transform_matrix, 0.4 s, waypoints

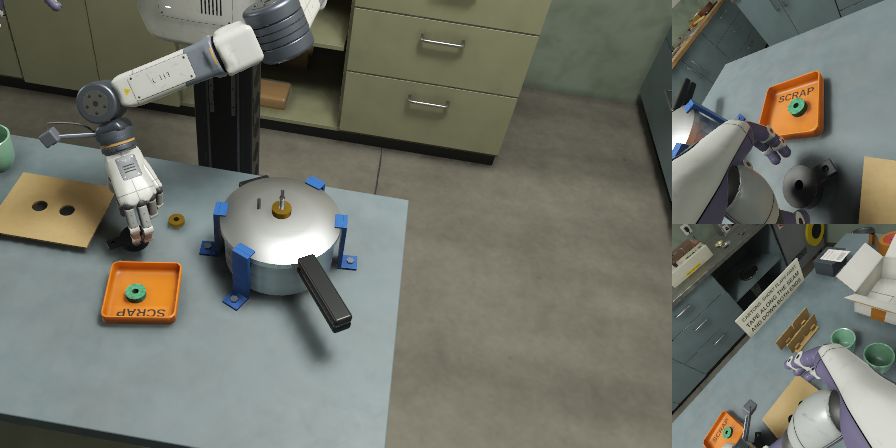R 482 -177 1155, 57 59 -58, 50 -80 -33, 96, tips 15 -12 123, 21 106 124, 4 106 125, -13 107 122, -28 104 102. L 601 13 847, 0 0 -100, -74 -67 1, 59, tips 15 -10 124, 24 -84 125, 7 -84 125, -10 -40 66, -22 -39 60. Camera 1412 413 1777, -69 -3 -72, -14 99 9
right matrix: 0.658 0.495 0.567 0.482 0.097 -0.803 0.588 -0.177 0.747 -0.332 -0.576 1.155; gripper: 0.096; thumb: 0.015 -0.012 0.123; index: 0.021 0.106 0.124; middle: 0.004 0.106 0.125; ring: -0.013 0.107 0.122; little: -0.028 0.104 0.102
left matrix: 0.669 -0.743 -0.004 0.601 -0.743 -0.669 -0.005 0.013 0.001 0.006 -1.000 0.847; gripper: 0.059; thumb: 0.015 -0.010 0.124; index: 0.024 -0.084 0.125; middle: 0.007 -0.084 0.125; ring: -0.010 -0.040 0.066; little: -0.022 -0.039 0.060

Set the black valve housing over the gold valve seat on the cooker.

right matrix: 0.658 0.495 0.567 0.483 0.097 -0.803 0.588 -0.177 0.747 -0.332 -0.576 1.155
left matrix: 0.669 -0.743 -0.002 0.602 -0.743 -0.669 -0.005 0.013 0.003 0.005 -1.000 0.818; thumb: 0.015 -0.009 0.124; ring: -0.010 -0.040 0.065; little: -0.021 -0.039 0.059
